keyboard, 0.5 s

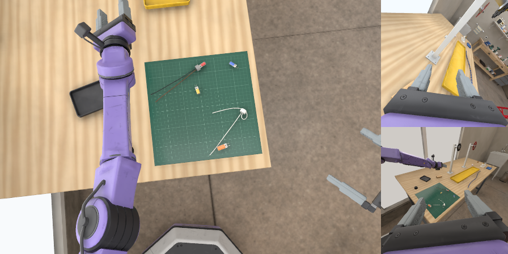R 298 669 49, -72 34 60, 54 -26 80, 94. L -195 851 435, -15 36 92, 84 -45 31, 60. Camera 997, 0 99 16, 100 0 0

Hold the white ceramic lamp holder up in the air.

L> d107 r5 s48 k10 e15 j7 x7
